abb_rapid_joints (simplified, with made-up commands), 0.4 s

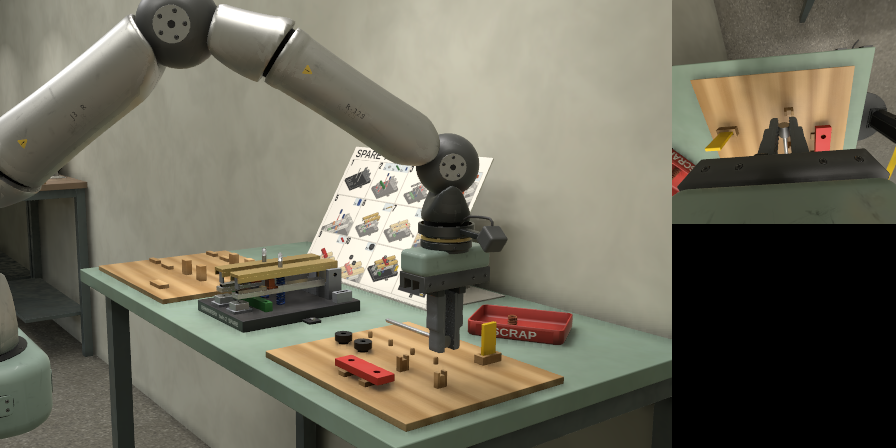R joints 37 45 4 78 -4 57 58, 549 -350 69, 0 0 -100, -100 0 0, 14. Torso joints 486. Base. Camera -118 -1070 373, 56 81 -16, 82 -57 0
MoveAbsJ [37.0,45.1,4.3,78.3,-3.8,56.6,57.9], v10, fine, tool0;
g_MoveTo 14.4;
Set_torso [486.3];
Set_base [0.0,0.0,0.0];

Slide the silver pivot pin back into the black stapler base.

MoveAbsJ [27.8,42.8,3.8,81.6,-3.4,55.7,66.7], v300, fine, tool0;
g_MoveTo 0.1;
